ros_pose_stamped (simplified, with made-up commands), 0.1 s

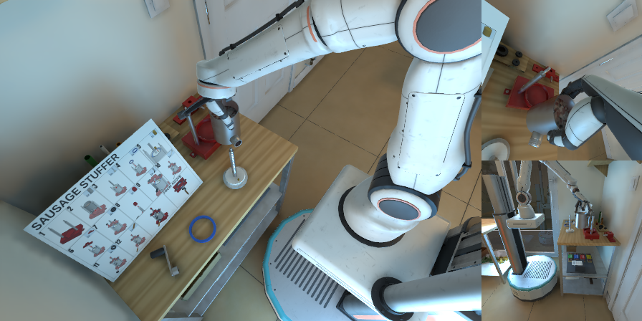R 589 -13 961, -15 -19 -97, 90 -43 -6, 90, tips 23 17 177, 35 128 178, 8 129 178, -14 60 80, -31 59 72. Base. Camera 157 374 1614, 36 -37 -86, -77 -63 -5
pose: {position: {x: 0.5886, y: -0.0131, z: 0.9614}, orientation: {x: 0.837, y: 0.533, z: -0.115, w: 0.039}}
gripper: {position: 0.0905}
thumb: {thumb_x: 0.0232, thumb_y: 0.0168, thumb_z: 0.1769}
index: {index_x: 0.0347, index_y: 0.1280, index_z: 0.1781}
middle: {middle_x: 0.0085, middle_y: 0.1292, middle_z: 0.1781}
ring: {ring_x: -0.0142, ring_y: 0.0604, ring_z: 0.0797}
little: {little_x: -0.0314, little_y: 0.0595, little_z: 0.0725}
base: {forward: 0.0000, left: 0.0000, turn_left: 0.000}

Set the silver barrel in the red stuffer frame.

pose: {position: {x: 0.6398, y: -0.0104, z: 0.9625}, orientation: {x: 0.793, y: 0.595, z: -0.112, w: 0.067}}
gripper: {position: 0.0757}
thumb: {thumb_x: 0.0255, thumb_y: 0.0726, thumb_z: 0.1614}
index: {index_x: 0.0320, index_y: 0.0972, index_z: 0.1761}
middle: {middle_x: 0.0088, middle_y: 0.0995, middle_z: 0.1730}
ring: {ring_x: -0.0143, ring_y: 0.0608, ring_z: 0.0796}
little: {little_x: -0.0308, little_y: 0.0594, little_z: 0.0724}
base: {forward: -0.0002, left: 0.0000, turn_left: 0.000}
